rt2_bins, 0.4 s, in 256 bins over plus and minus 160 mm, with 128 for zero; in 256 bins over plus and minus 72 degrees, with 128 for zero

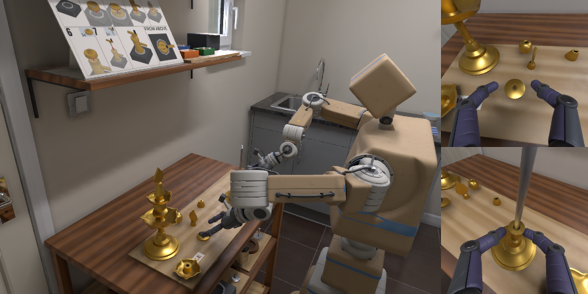R 500 -1 909, 69 39 -61, 50 -86 2, 27, tips 0 -22 146, 0 22 146. L 477 299 864, 78 10 -62, 13 -99 0, 58, tips 0 37 146, 0 -37 147. Base. Camera 26 1028 1550, 45 -80 -40, -86 -51 4

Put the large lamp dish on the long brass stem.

0 102 102 145 128 128 128 187 128 126 128 128 131 128 128 128 128 128 128 128 138 128 128 128 128 128 128 128 128 128
